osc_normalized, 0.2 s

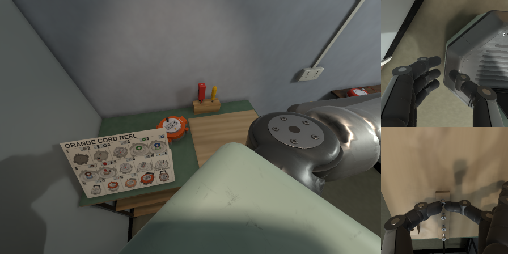R 78 -633 825, 3 -2 -100, 85 -52 3, 3, tips 0 -12 129, 23 94 137, 0 8 131, -23 90 140. L 121 283 435, 1 -1 -100, 1 -100 1, 13, tips 0 17 145, 23 -15 147, 0 -15 147, -23 -15 147. Base. Head -46 52. Camera 103 -56 1539, 43 -44 -79, -72 -70 0

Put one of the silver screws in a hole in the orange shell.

[-0.003, 0.001, 0.024, 0.000, 0.000, 0.000, 1.00, 0.000, 0.000, 0.000, 0.000, -0.007, 0.003, 0.000, 0.000, 0.000, 0.000, 0.000, 0.000, 0.000, 0.000, 0.000, 0.000, 0.000, 0.000, 0.78, 0.000, 0.000, 0.000, 0.000, 0.000, 0.000, 0.000, 0.000, 0.000, 0.000, 0.000, 0.000, 0.000, 0.000, 0.000, 0.000, 0.000]
